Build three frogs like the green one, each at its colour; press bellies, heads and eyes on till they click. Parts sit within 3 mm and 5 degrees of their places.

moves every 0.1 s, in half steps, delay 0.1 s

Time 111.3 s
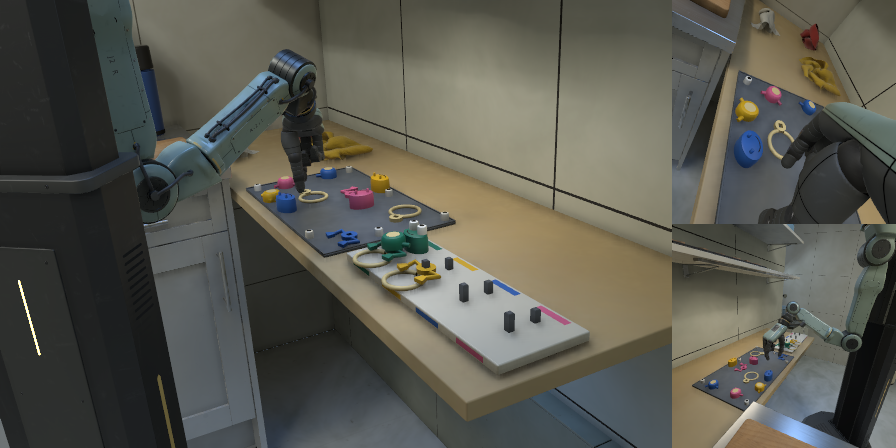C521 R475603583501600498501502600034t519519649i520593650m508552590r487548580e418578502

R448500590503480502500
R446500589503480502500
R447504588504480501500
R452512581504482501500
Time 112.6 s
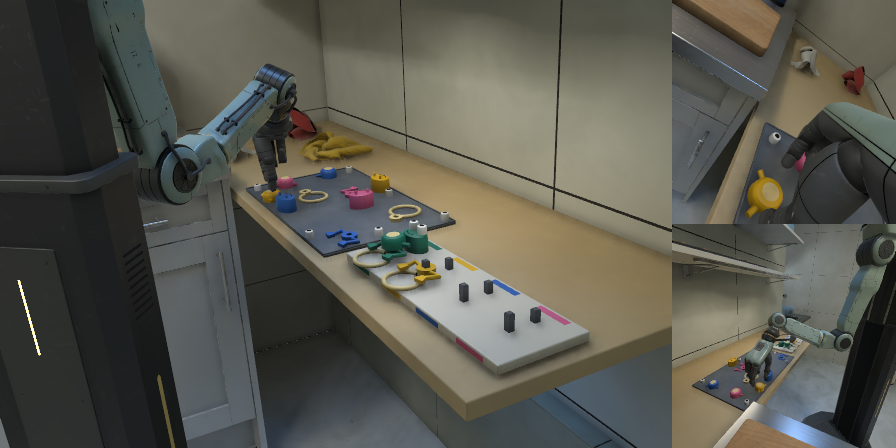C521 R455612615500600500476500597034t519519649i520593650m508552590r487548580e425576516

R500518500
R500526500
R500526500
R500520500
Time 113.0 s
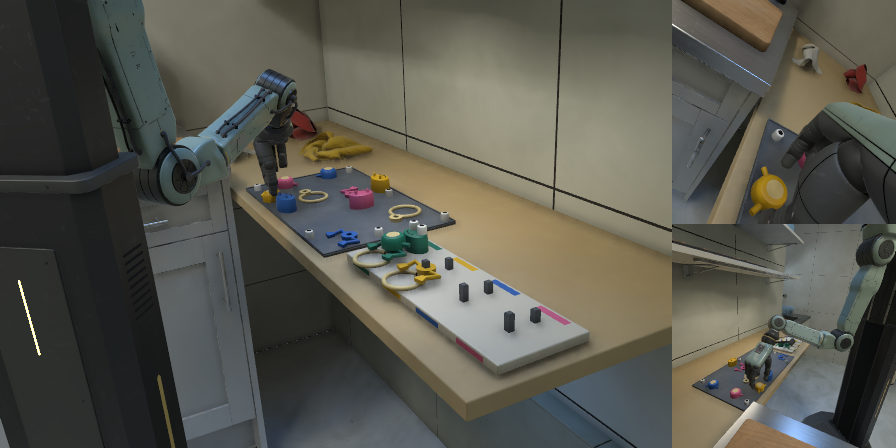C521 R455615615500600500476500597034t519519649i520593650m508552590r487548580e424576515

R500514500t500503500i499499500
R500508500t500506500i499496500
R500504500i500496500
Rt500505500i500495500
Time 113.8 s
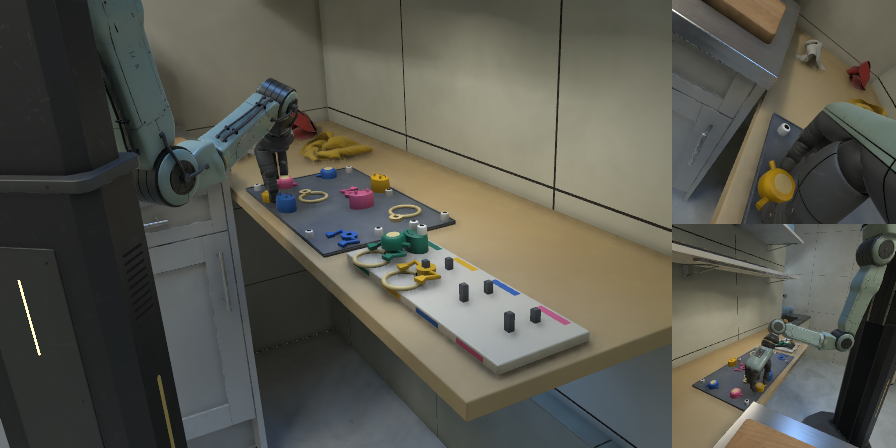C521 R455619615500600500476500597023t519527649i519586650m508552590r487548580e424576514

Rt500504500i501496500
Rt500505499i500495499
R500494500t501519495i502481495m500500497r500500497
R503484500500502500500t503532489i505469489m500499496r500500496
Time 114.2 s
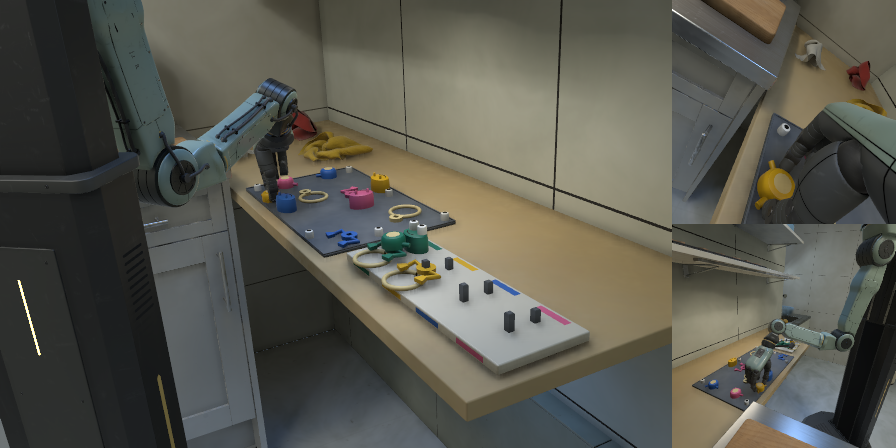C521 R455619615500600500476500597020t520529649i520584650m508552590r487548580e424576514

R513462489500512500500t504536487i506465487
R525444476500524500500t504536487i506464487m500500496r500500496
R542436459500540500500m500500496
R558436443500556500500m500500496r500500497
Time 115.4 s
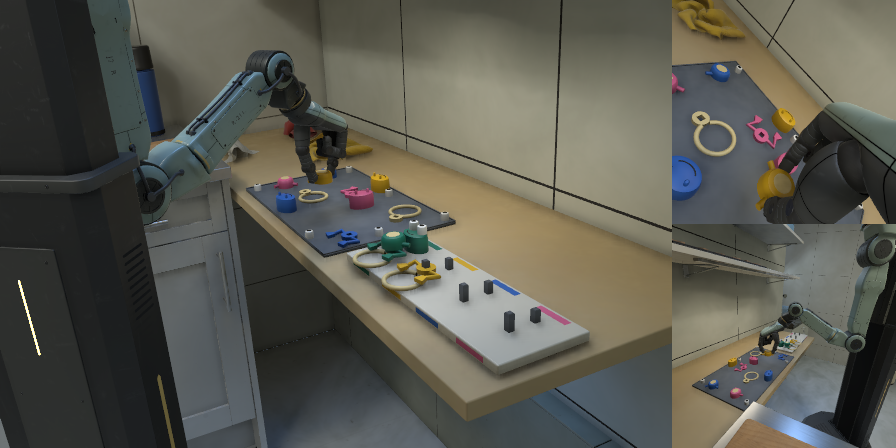C521 R487600582499600501570499571017t519532648i520582650m508552577r487550569e415578500

R569502400496568499500
R567502396497568498500
R564502393497570498500
R560500393498570499500
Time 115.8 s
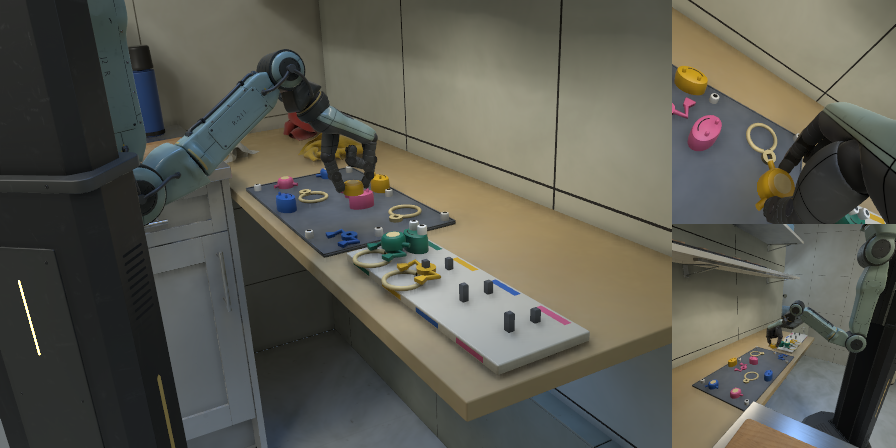C521 R503600561499600501596500526017t519532648i520582650m508554576r486552567e414578499

R555500392497568500500
R551502391496568499500
R546502391496568499500
R542502393497568500500
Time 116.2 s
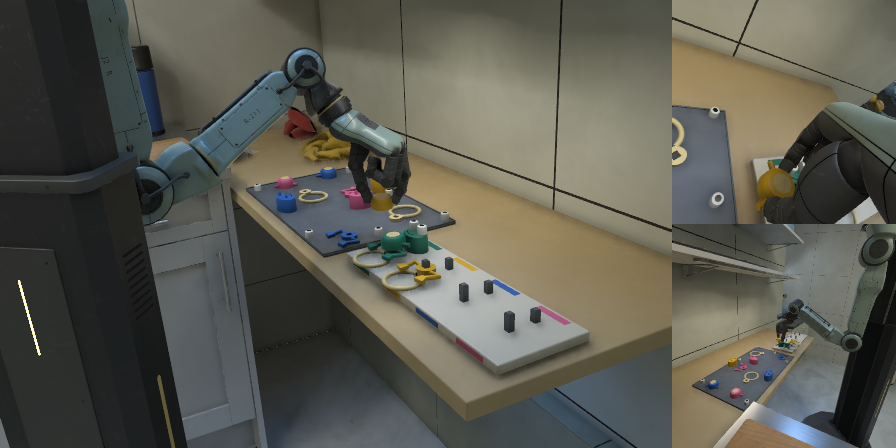C521 R516600537499600501597501474017t519532648i520582650m508554576r486552567e418578501

R538500395497568500500
R534500397496568499500
R530504403496566499500
R526508413497560500500
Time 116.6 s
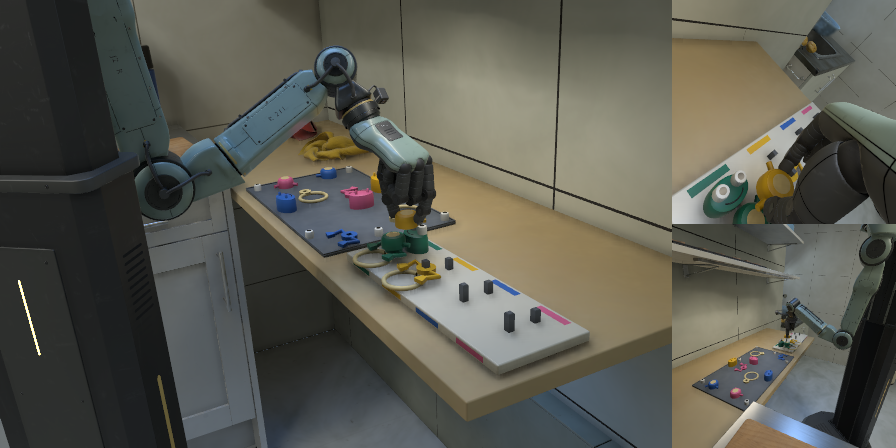C521 R526600510500600501566501425017t519532648i521581650m508554576r486552567e427577504

R519522435497546500500
R513536458497532500500
R505534479497516500500
R500522493
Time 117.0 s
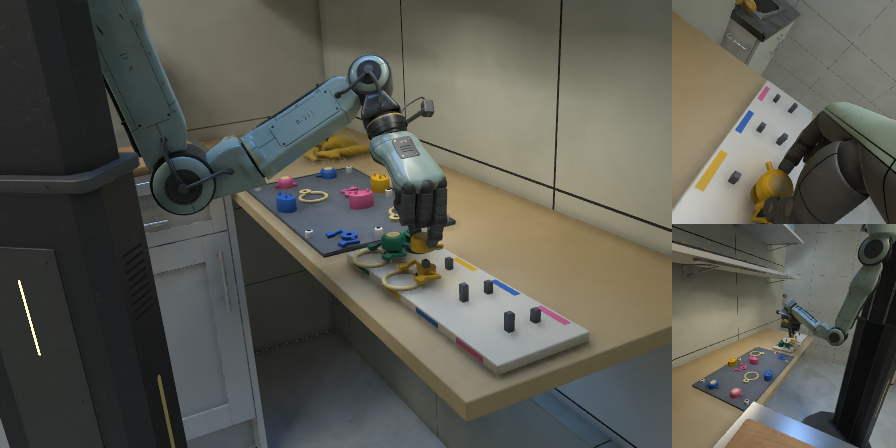C521 R530605496500600501535501406017t519532648i521581650m508554576r486552567e436576504

R498510499t506536486i506466487
R500504500500500500500
hold
Rt508534487i495465485
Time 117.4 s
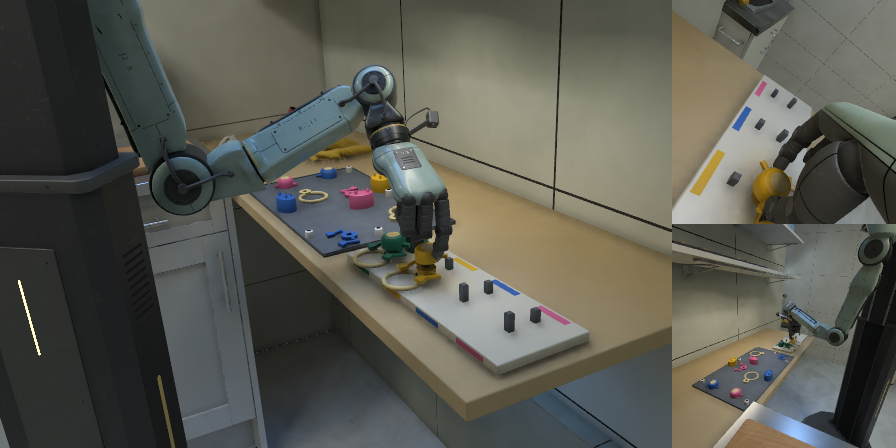C521 R530608495500600500533500406015t518533648i532581650m508554576r486552567e435576504

R499498502499502502500t511533488i493464485
R499496502496510502500t513533488i496464485
R498496503492520501500t511535487i504466487
R498498503492524501500
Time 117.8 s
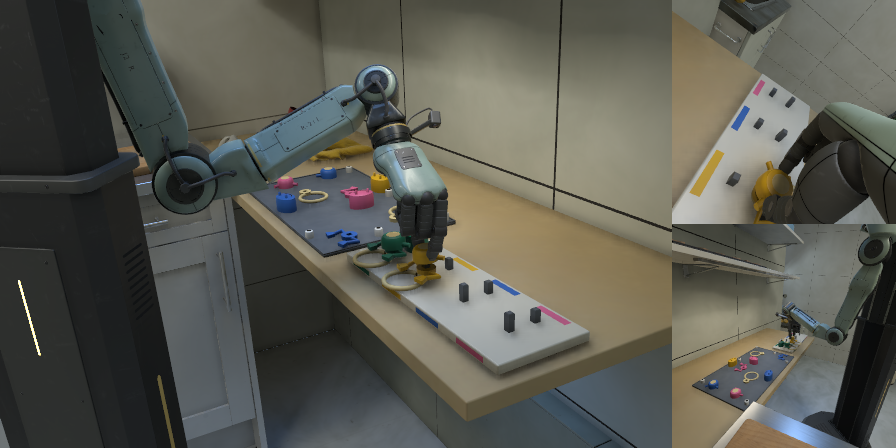C521 R530608495499600499532500405016t521532648i520582650m508554576r486552567e437575505

R498498503493522503500t501536487i505467488
R497498500496514502500i498465486
hold
Ri506467488
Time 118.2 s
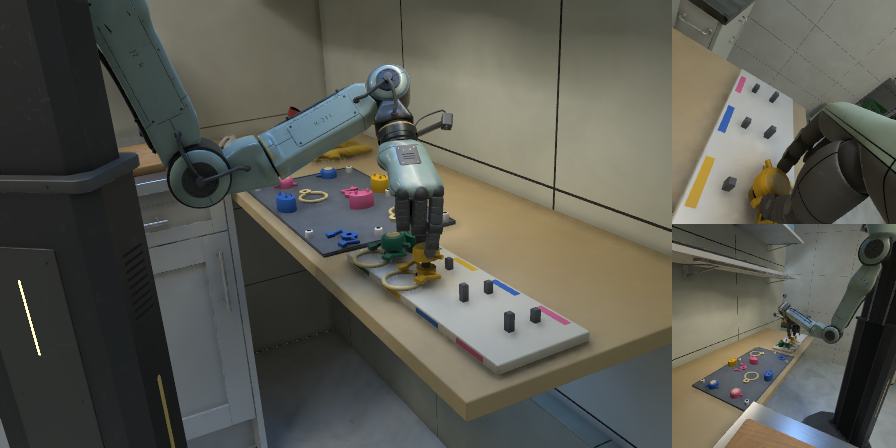C521 R529607495498600494515494401016t525532648i520581650m508554576r486552567e441574507

hold
R502500501500498500500
R501500498502490501500
R500500497503482502500t501535486i506466487
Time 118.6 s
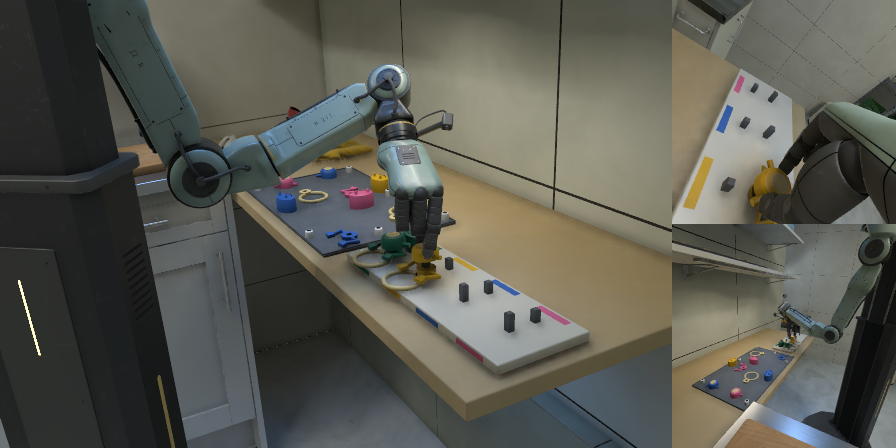C521 R529607495498600494515494401016t525532649i520582650m508554576r486552567e441574507

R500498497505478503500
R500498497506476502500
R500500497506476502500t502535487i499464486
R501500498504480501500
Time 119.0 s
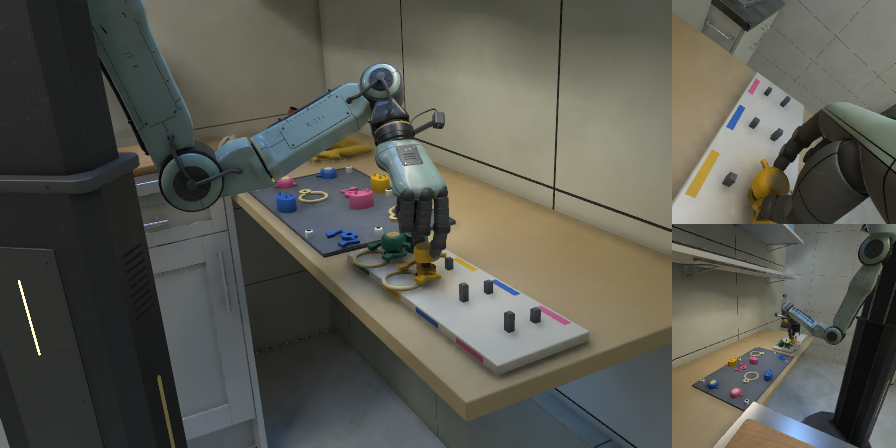C521 R529607495496600496529498404016t522533648i528582650m508554576r486552567e438575505

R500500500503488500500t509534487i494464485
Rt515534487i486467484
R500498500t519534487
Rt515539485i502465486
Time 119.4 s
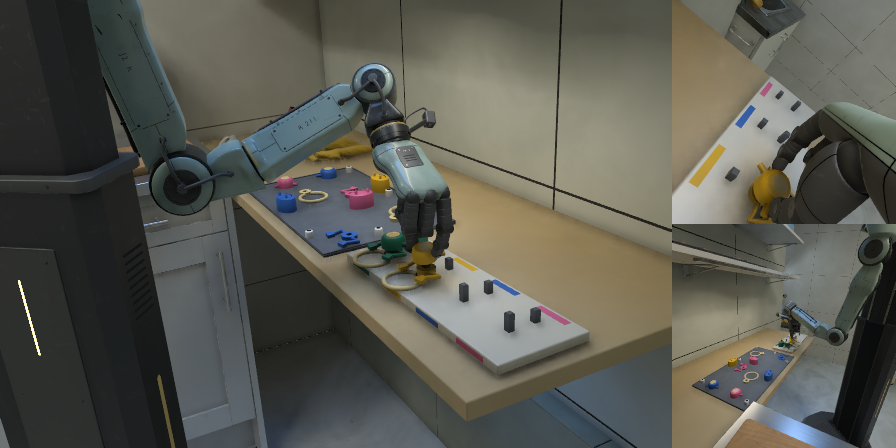C521 R529607494496600499541501409014t514534648i530580650m508554576r486552567e435576504

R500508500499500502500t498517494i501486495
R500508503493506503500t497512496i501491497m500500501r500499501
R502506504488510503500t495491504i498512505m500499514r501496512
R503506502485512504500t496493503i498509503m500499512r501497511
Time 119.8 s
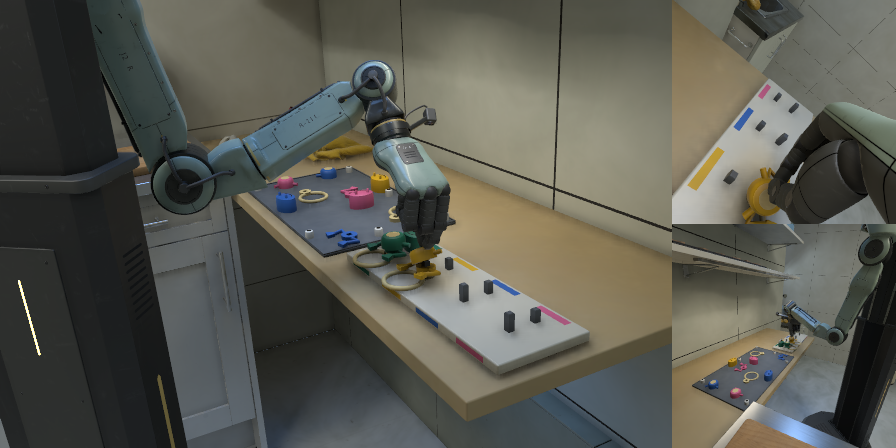C521 R530606494496600497539499408000t523550644i523563645m508554576r486552567e436576505

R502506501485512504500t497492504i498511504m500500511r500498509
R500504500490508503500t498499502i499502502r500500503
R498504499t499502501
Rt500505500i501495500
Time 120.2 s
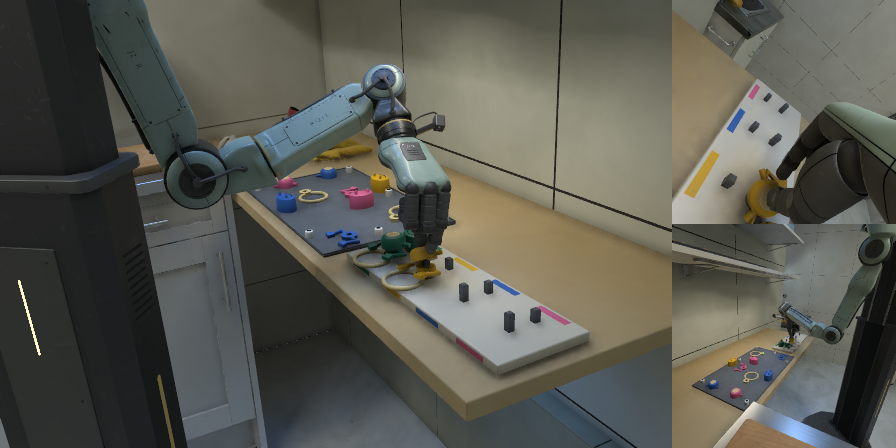C521 R530606495493599488532491406003t520542648i521575650m508553589r486548579e440575507

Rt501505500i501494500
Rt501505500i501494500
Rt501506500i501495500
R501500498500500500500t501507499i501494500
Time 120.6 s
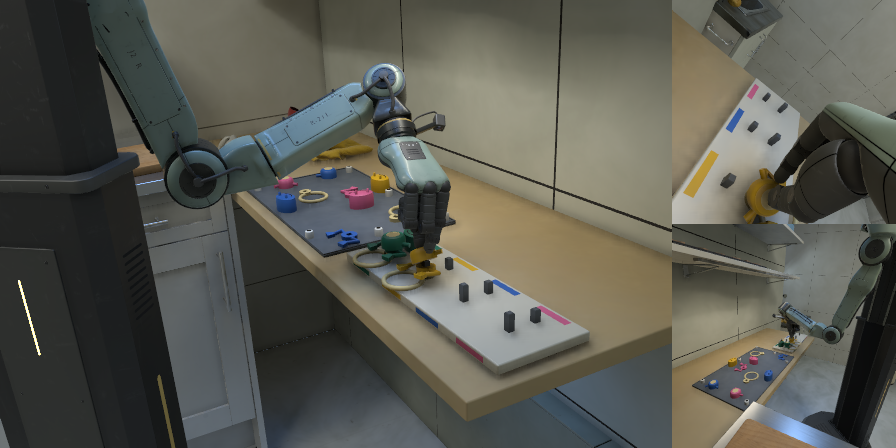C521 R530606495493599488532491406000t519544649i522569650m508553590r487548579e440574507

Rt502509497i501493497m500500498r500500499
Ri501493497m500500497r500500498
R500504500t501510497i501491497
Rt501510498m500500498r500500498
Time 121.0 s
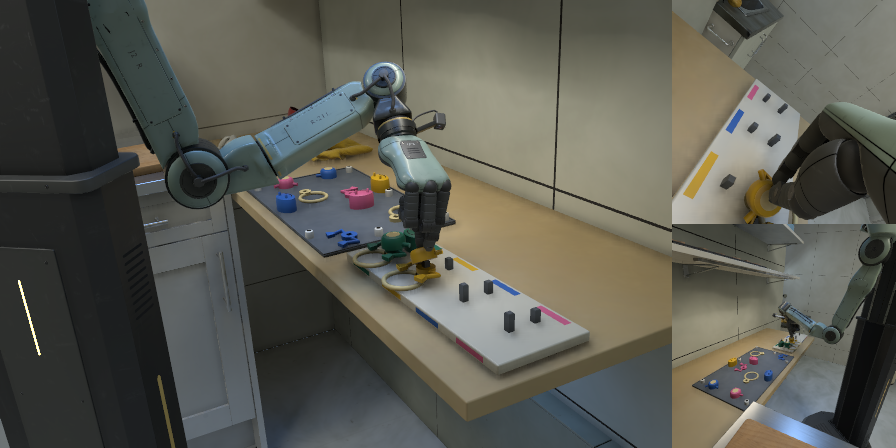C521 R530605495493599489532491406000t519547649i522564650m508553589r487548579e440575507

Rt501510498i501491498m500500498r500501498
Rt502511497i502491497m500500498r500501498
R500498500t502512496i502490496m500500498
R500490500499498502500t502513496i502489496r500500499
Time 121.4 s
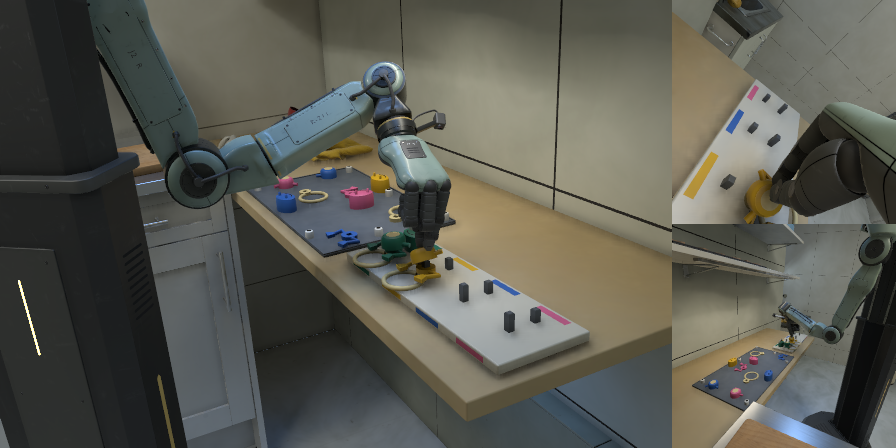C521 R530605495494599489532491406000t518549649i522563650m508553586r487549576e440574507

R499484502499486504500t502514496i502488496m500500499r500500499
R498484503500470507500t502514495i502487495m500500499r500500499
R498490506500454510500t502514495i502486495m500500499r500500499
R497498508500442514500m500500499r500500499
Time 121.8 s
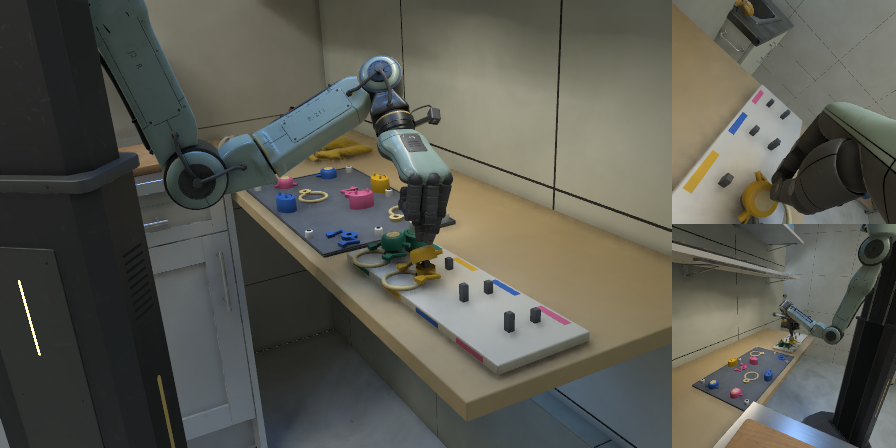C521 R530603495492599488540492409000t519550649i523563650m508553584r487549575e439575506

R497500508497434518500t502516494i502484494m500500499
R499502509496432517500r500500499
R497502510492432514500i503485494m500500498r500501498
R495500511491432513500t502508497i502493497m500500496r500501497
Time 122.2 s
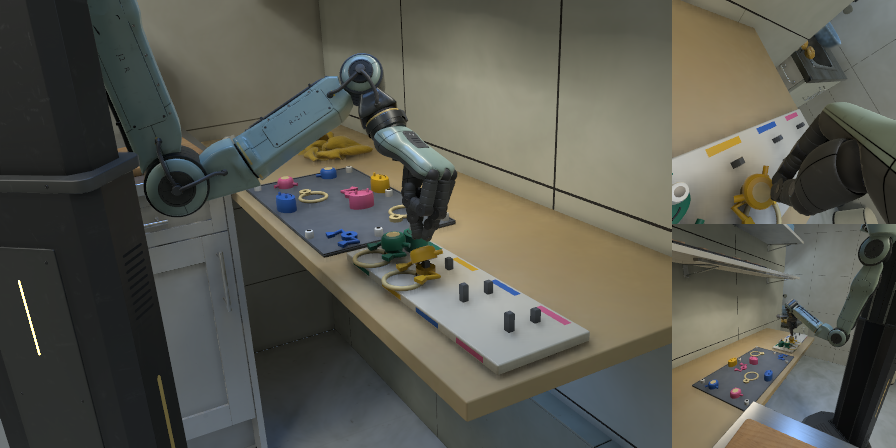C521 R530602497487597480581499441000t518550649i522563650m508553583r487549574e432576504

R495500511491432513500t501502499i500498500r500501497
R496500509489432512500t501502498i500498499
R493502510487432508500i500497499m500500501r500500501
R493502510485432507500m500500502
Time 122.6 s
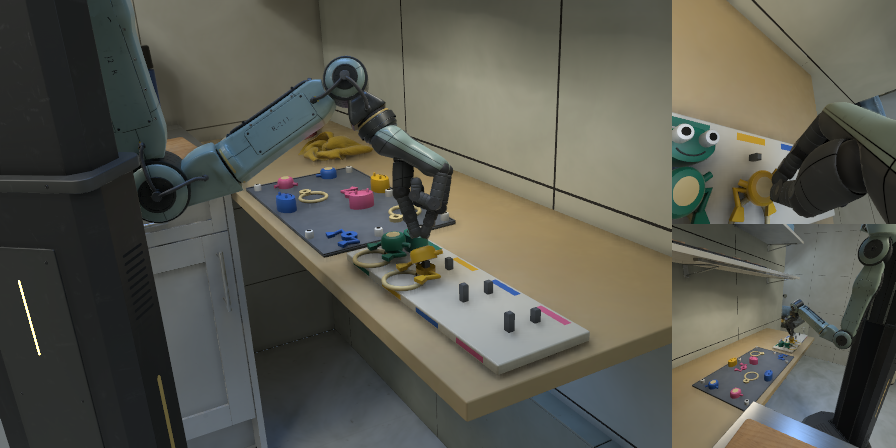C521 R529602498490594468599505484000t518549649i523564651m508553579r487550571e425577502

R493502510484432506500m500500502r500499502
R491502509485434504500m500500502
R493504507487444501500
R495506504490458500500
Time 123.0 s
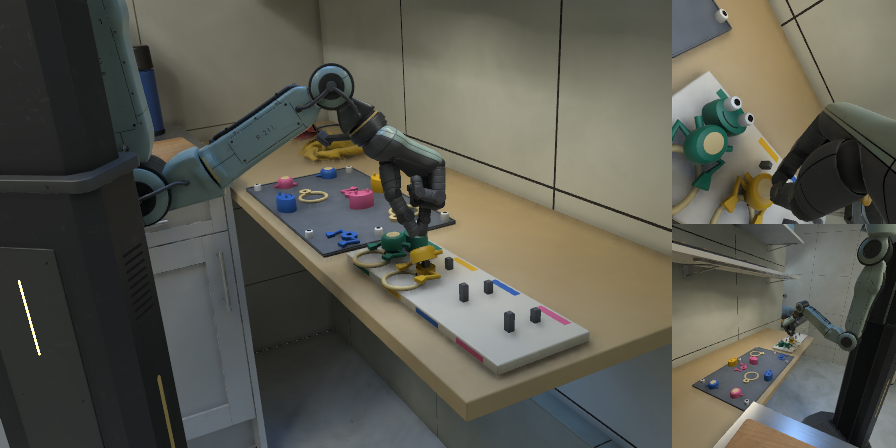C521 R528602500506589455593511535000t519548648i523563650m508553581r487550572e418578500

R496510502494474501500t501499500i500503501m500500501r500500501
R500516500498490499500t500484501i498517502m500500504r500499504
R500514500500498500500t500472501i497529501m500500507r500499506
Rt500472500i497527499r500499506
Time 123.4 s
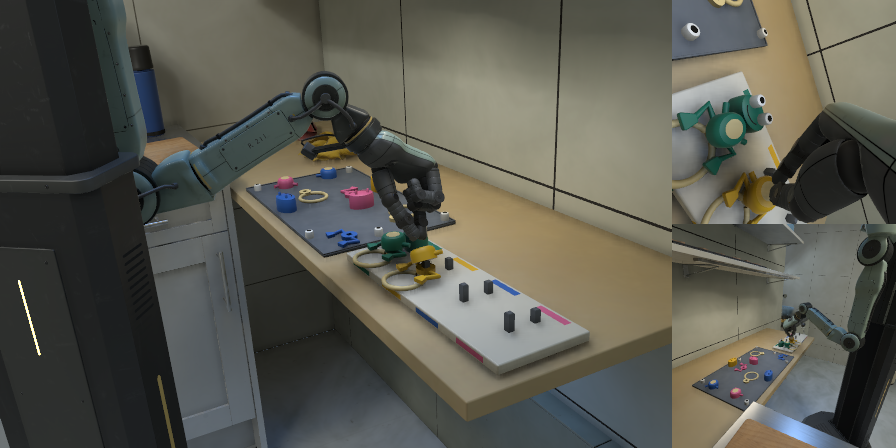C521 R528604501519586453580514558000t519545648i523568651m508553583r487549574e415578500

R500502500t500483499i498516498
R500502500500500500500
Ri500501499
R500502497t500500501
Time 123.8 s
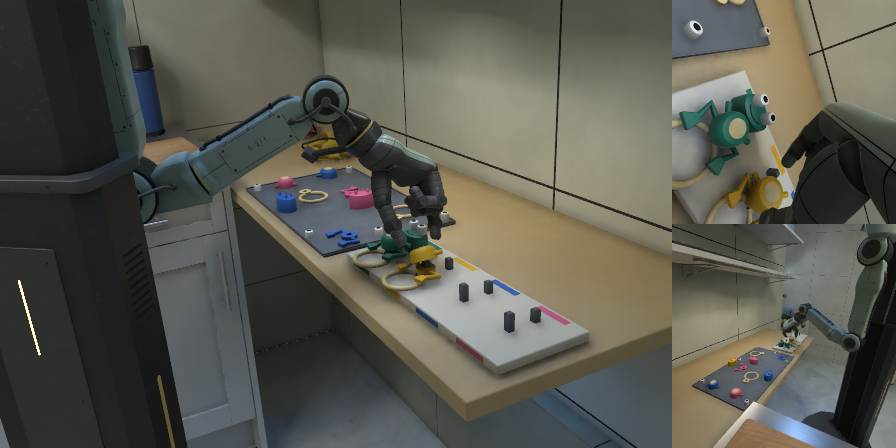C521 R528605501519586453580514558036t519518648i519594650m508553589r487548580e415578500

R502508494500498503500i500499500
R504516491t501502500
R505520489t501501500
R503520490
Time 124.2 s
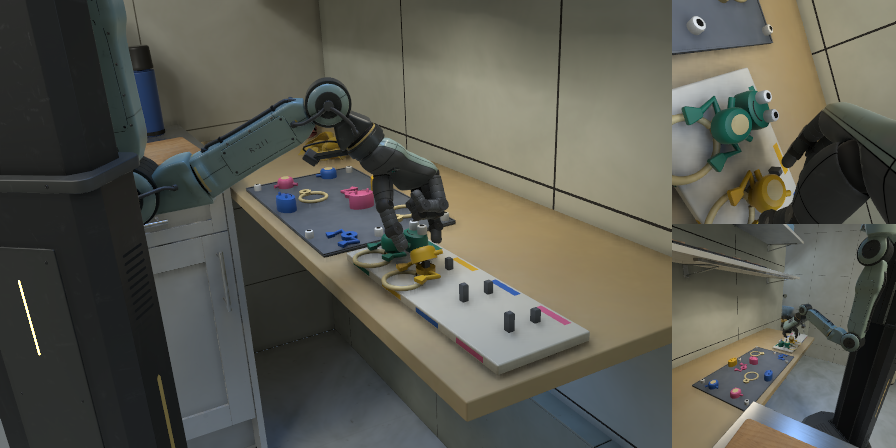C521 R528607500519587453579515559036t519518649i520594650m508553589r487548580e415578500

R501516491
R502512494
R502506497
R501502498
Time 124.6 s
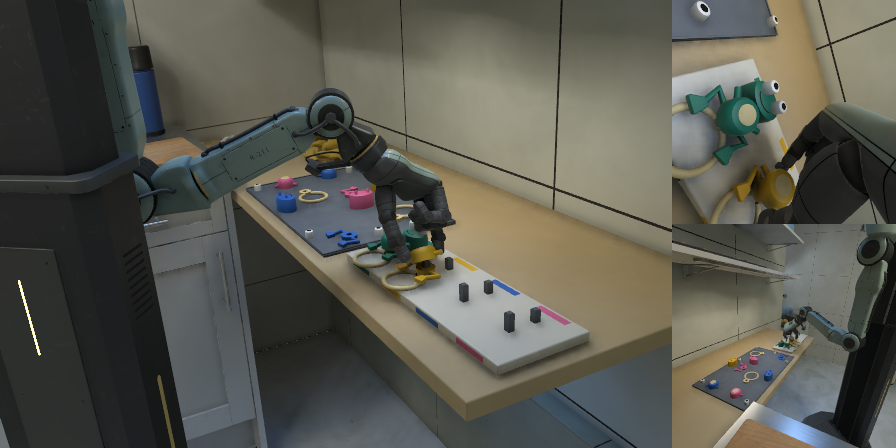C521 R529611498519587454579515559035t520519649i520593650m508553589r487548580e415578500

hold
Rt500503500i500497500
Rt500505500i500495500
Ri500495500
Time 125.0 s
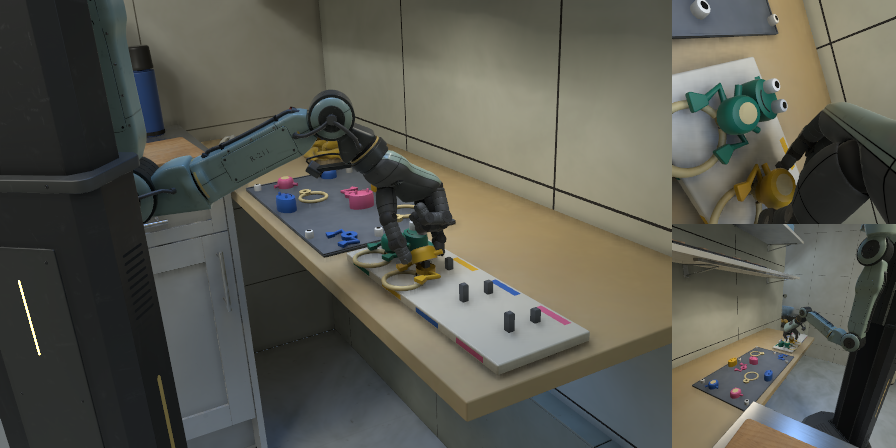C521 R529611498519587454579515559033t520520649i520592650m508553589r487548580e415578500

Rt500504500i500495500
Rt500504500i500495500
Ri500495500
Rt499504500i500495500
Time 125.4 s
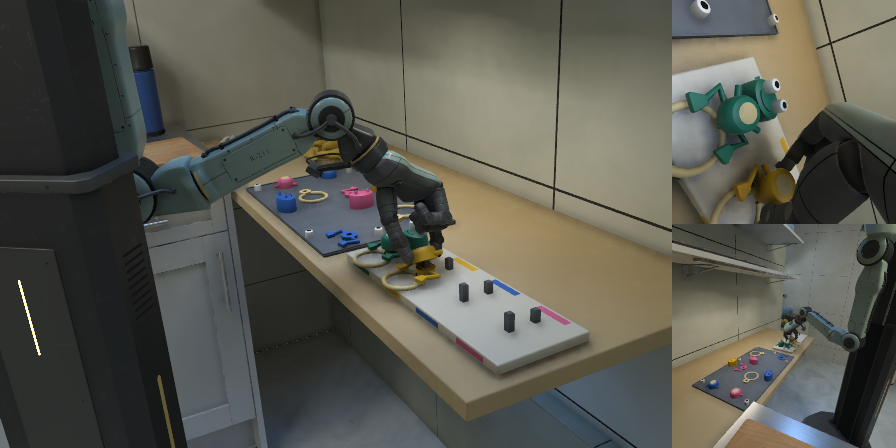C521 R529611498519587454579515559026t520525649i520587650m508553589r487548580e415578500

Rt500509498i501490498m500500499r500500499
Rt501522495i503478494m500500496r500500497
Rt503533490i505468489r500500496
Rm500500496
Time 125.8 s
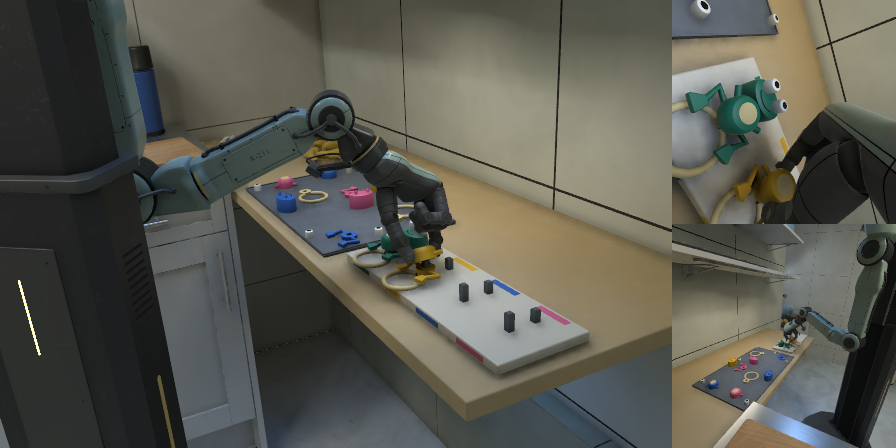C521 R529611498519587454579515559022t519527649i520584650m508553587r487548578e415578500

Rt503533490i505468489m500500496r500500496
Rm500500496
Rm500500496r500500497
Rm500500496r500501497
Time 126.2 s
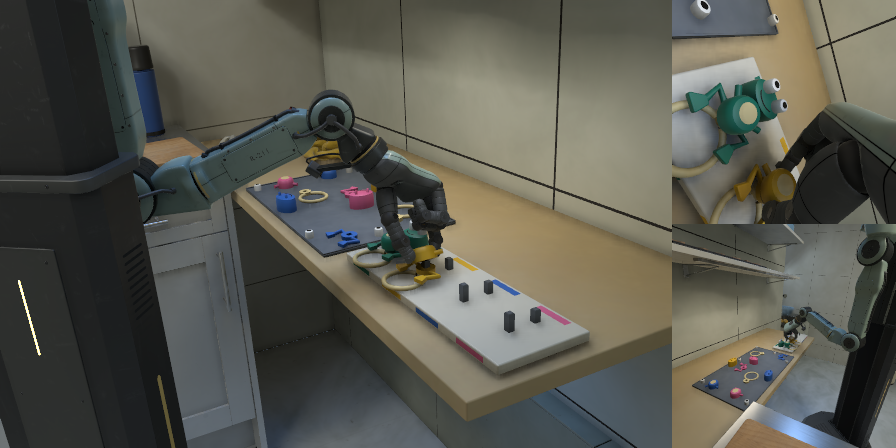C521 R529611498519587453579515559022t519528648i520583650m508553582r487548573e415578500

R500498500502500501500
R500490500t504533490m500500497r500501497
R502486497508504503500
R502488494518510506500m500501498r500501498
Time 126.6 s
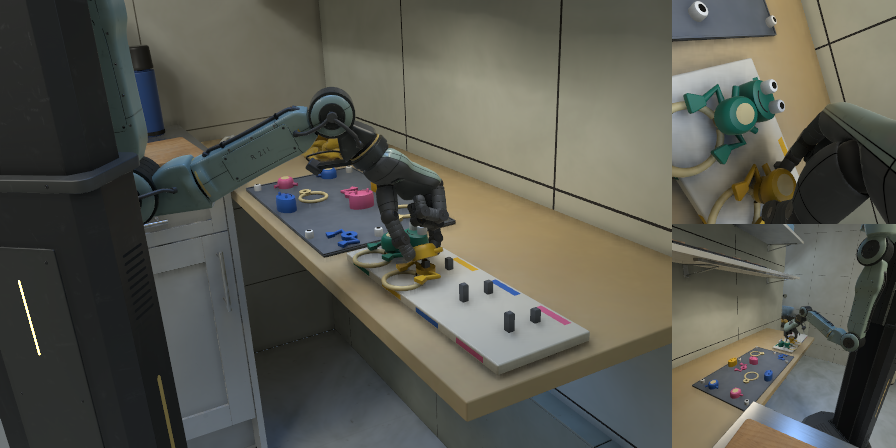C521 R529610498518587455579514559022t519528648i520583650m509553578r487549570e415578500

R505492489530516509500
R508494486542522513500r500502499
R506498485548524512500
R506498485543522509500
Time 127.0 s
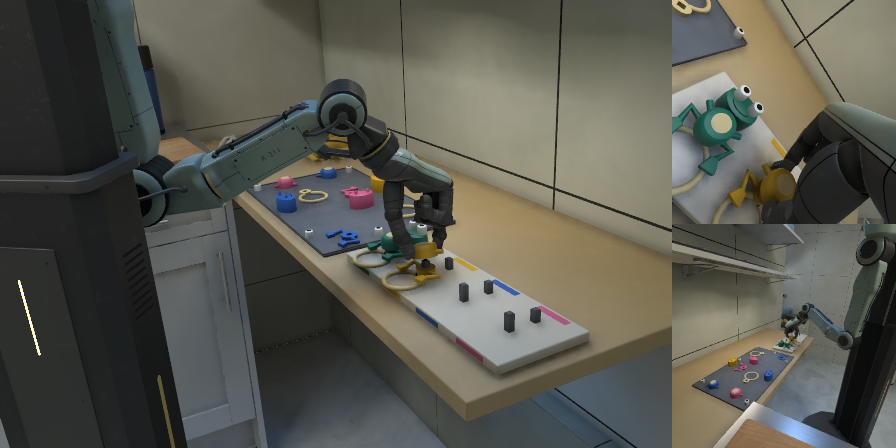C521 R530609496506597478586506550022t520528648i520583650m508554576r487551568e421578499

R504498488533518506500
R500498493519510504500
R500502497509504501500
R500502500
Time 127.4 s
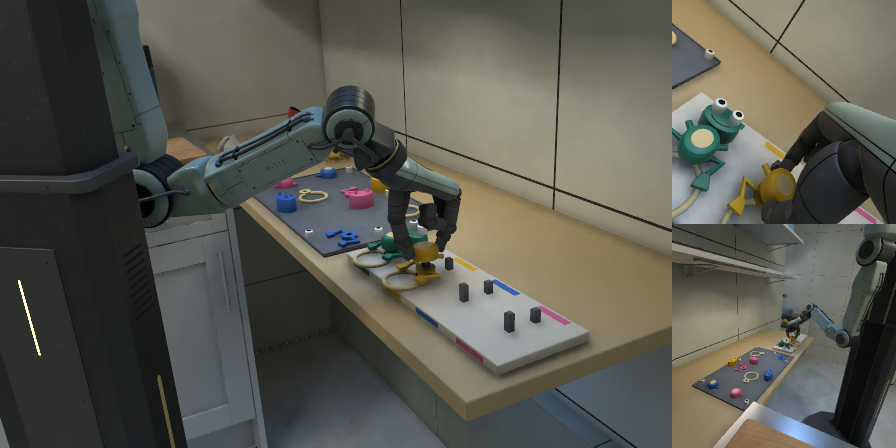C521 R530609495500600499591500542022t520528648i520583650m508554576r487552568e425577497

hold
hold
R500504500
R500508500498498499500
R502508501
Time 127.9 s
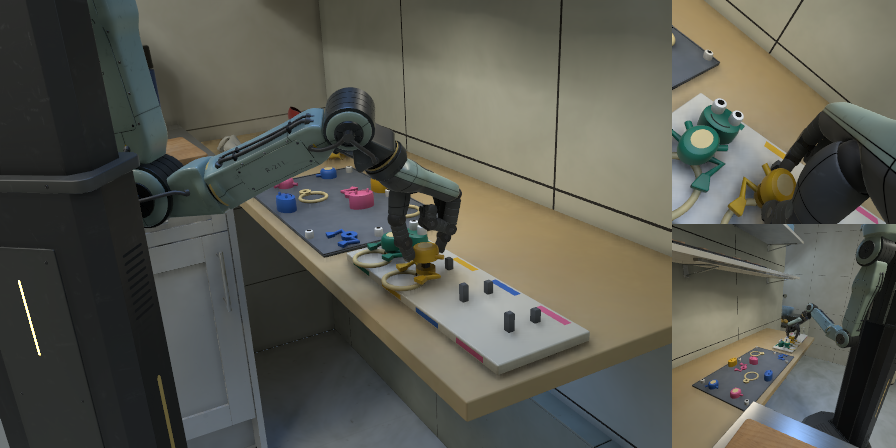C521 R530609495501600499591500541022t520528648i520583650m508554576r487552568e424577497

R502508501
R500510500
R499512502
hold
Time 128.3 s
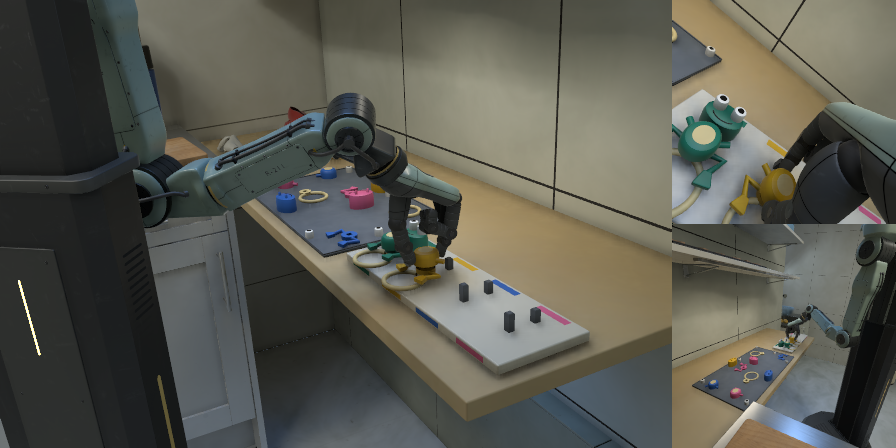C521 R530611495501600499591500542022t520527648i520583650m508554576r487552568e424578497

R500502500
hold
hold
R500508500t504538487i506463486
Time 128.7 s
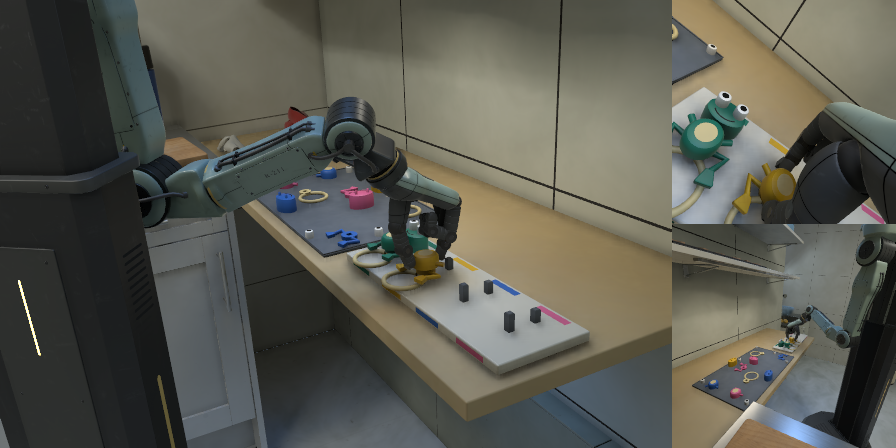C521 R530612495501600499591500542022t520528648i520583650m508554576r487552568e424578498

R500516500t505544483i508458482r500500499
R499520502t506545482i503458481
R499526504t507545482i494460481
R502532497t508544483
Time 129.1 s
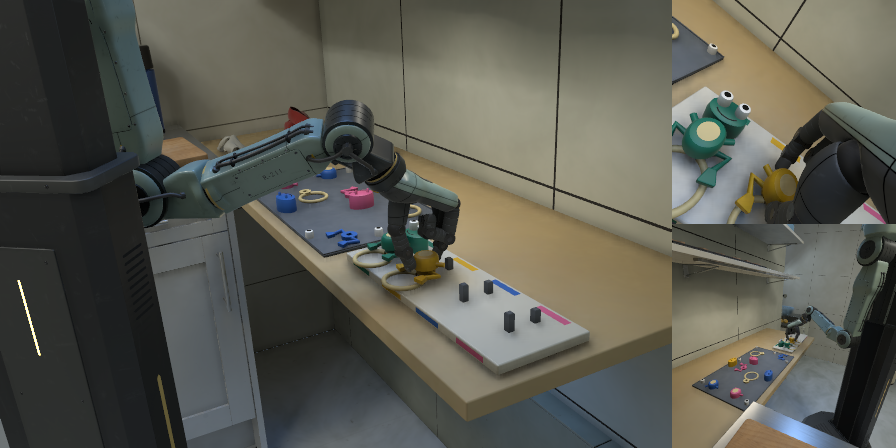C521 R530613495501600499591499542020t516528648i526581650m508554576r487552567e423578498

R503538495
hold
hold
R502520494
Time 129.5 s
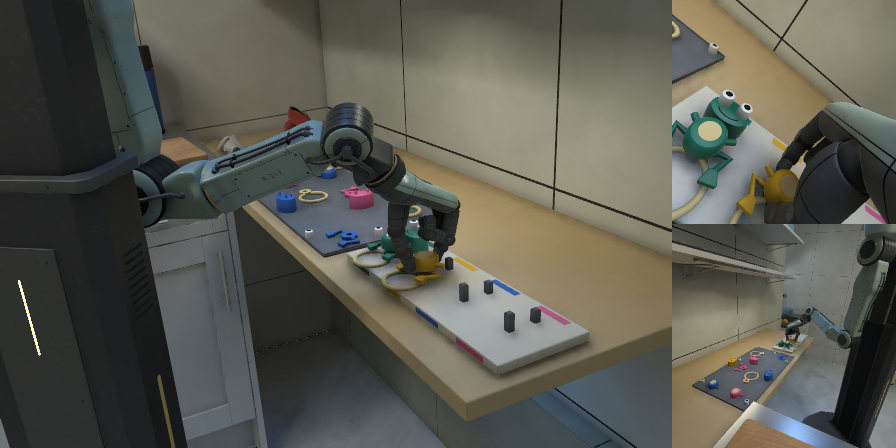C521 R530614496502600499591498542021t517527648i524580649m508554576r487552567e423577498

R502506494
R502500494
R500496493
R500496493
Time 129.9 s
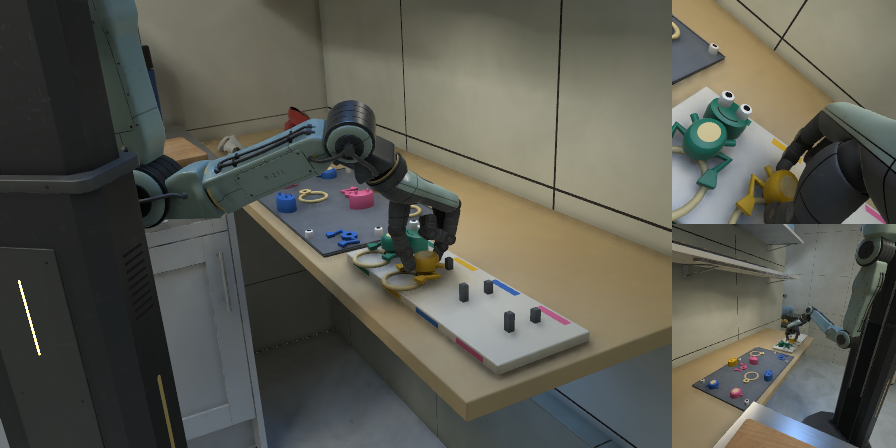C521 R530613496501600499591499542021t517527648i524580649m508554576r487552567e423578498

R502496494
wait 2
R500496497499504502500
R500496500500508500500
R500496500498506499500
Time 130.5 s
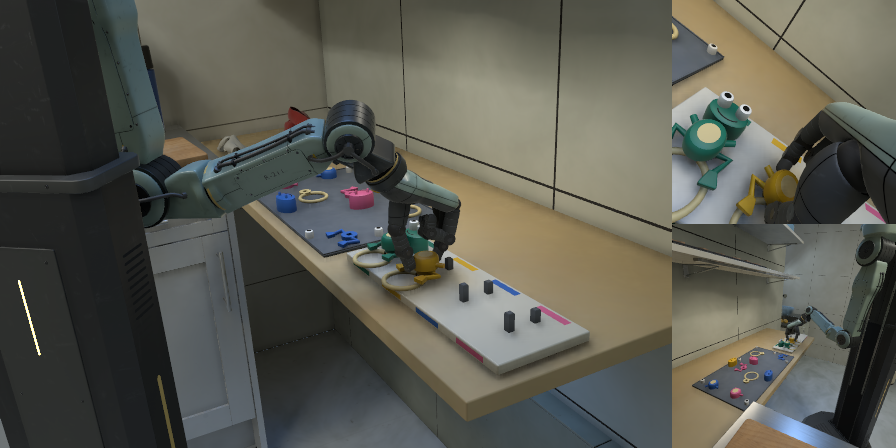C521 R530613496501600499591500541021t516527648i524580649m508554576r487552567e423578498

hold
hold
R501498498499504502500t507535489i502468488
R501500498499506502500t502512498i500489497
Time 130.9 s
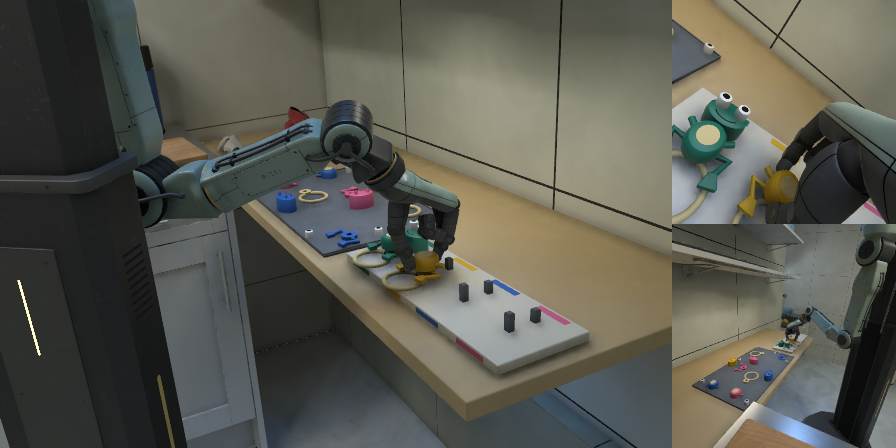C521 R530613496501600499592499539021t515527648i523580649m508554576r487552567e422578498

R501502496t501500500i501500500
R502500494500504500500t503500500i503501500
Rt502500500i501501500
Rt501500500i500501500
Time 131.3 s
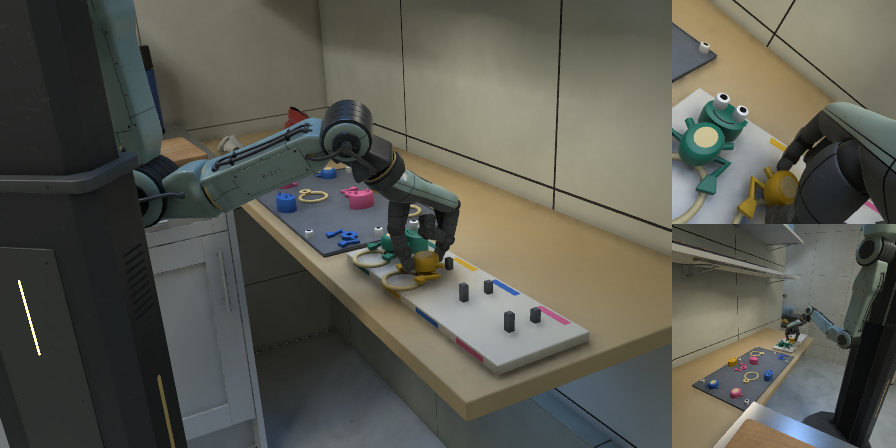C521 R530613496501600499593499537024t514524648i523582649m508554576r487552567e422578498

Rt500498499i500502500
Rt502494500i499507501m500499504r500499504
Rt504495500i497510500m500500507r500498506
Rt504498501i497507500m500500507r500499506
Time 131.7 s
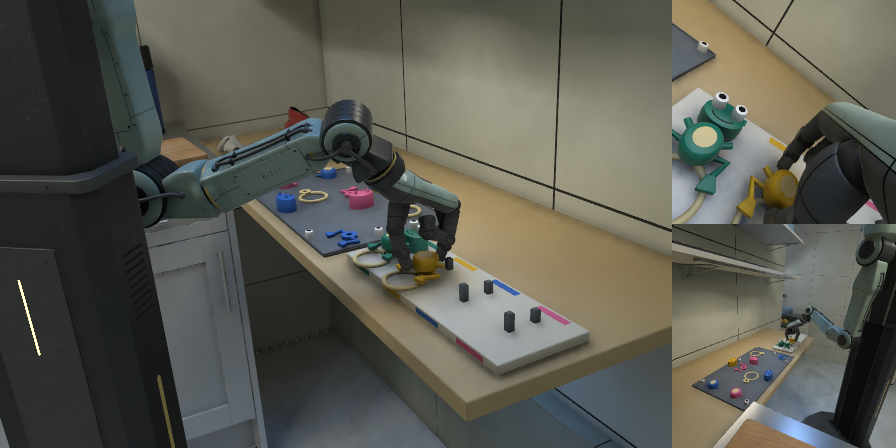C521 R530614496501600499593500536031t516520648i523587650m509553578r487551569e422578498

R500494500t502501501i497503500m499500507r500499507
R500486500t501500500i497505500m499499506r500499506
R500466503t501496500i499508500m500499505r500499505
R499448509500496500500t501493500i500508500m500500502
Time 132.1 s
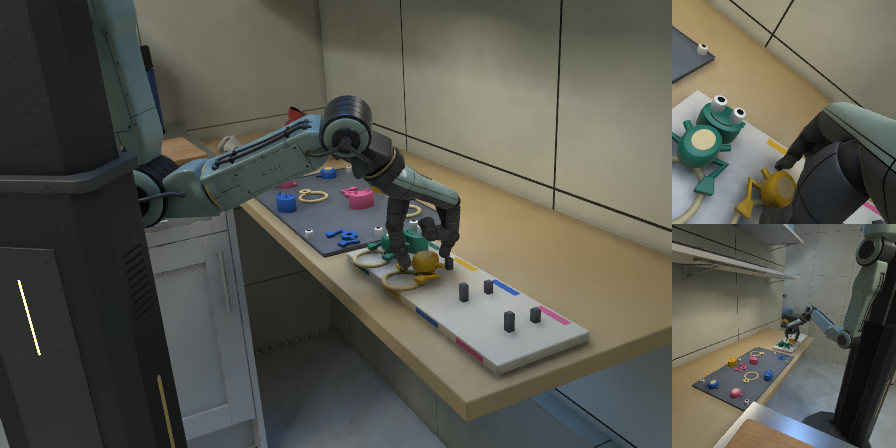C521 R530612496501600499593500536033t519520649i520592650m508553586r487549577e422578498

R497450532500486500500i500505500m500500501
R495466558500474500500m500500501
R493482589499462502500
R490494611499452502500
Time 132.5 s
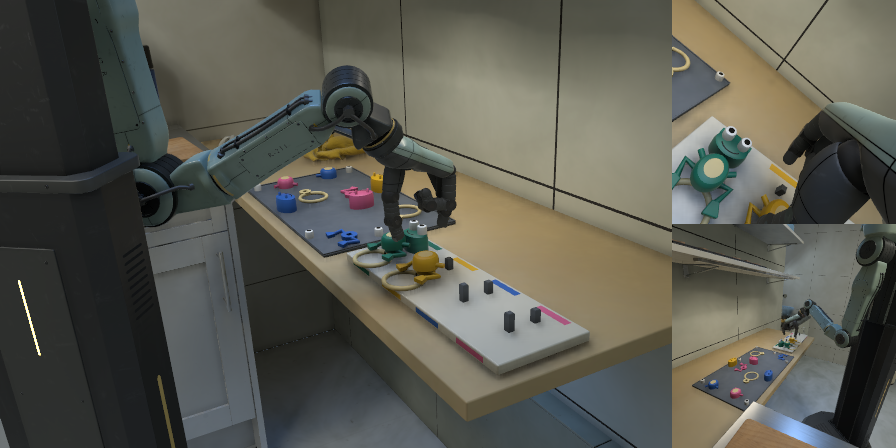C521 R529602505501600499587499549044t520513649i519599650m508552589r487549579e425577498

R490500621502448501500
R489502622503446502500
R489500622503446500500
R488500624503446500500
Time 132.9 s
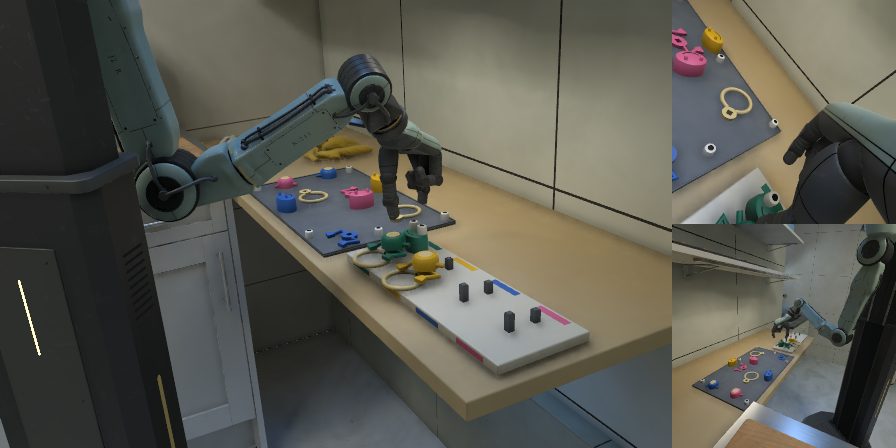C521 R527601532501600498561501579044t520513649i519599650m508552590r487549579e431577500

R489500625503446502500
R489500625503446502500
R489500625502446501500
R489500622502446501500
